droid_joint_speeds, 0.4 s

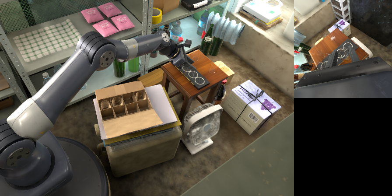R joints -6 73 35 -49 43 -109, 843 -34 542, 61 -46 -65, -60 -80 1, 37. Torso joints 132. Base. Camera 149 -454 1298, 42 43 -80, 75 -65 5

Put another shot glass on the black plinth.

[0.02, 0.38, -0.67, 0.23, 0.18, -0.33, 0.70, 0.000, 0.000, 0.000, 0.000]
